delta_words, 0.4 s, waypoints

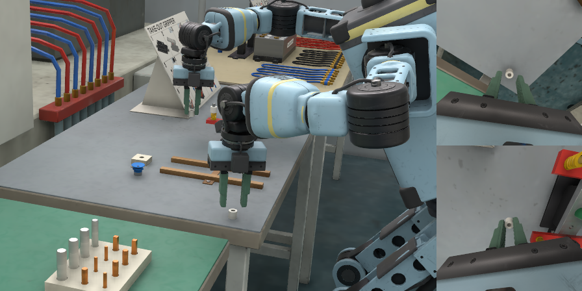R -44 510 1781, 0 100 0, 100 1 8, 17. L 64 542 1240, 0 100 0, 99 0 15, 32. Base. Camera 581, 2 32 95, 100 -6 0

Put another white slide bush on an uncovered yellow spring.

R right 53 up 49 away 58 tipright 1 close 7 L right 0 tipaway 0 B501500500
